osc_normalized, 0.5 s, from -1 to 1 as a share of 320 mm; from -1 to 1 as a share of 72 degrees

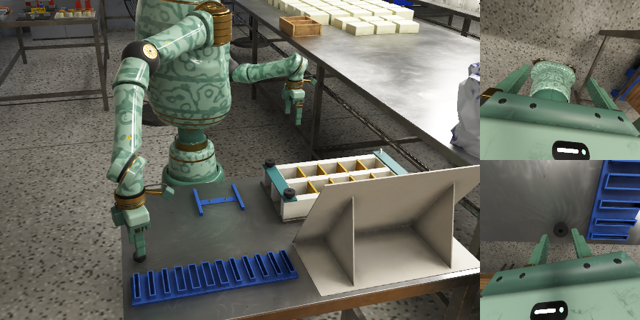R -228 -682 848, 1 0 -100, 26 -97 0, 44. L 411 13 836, 0 0 -100, 0 -100 0, 110. Base. Camera -201 -1587 1545, 21 86 -47, 97 -24 1

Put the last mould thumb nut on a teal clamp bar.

[0.010, -0.006, -0.099, -0.003, 0.006, 0.000, 0.21, 0.000, 0.000, 0.000, 0.000, 0.000, 0.000, -1.00, 0.000, 0.000, 0.000]
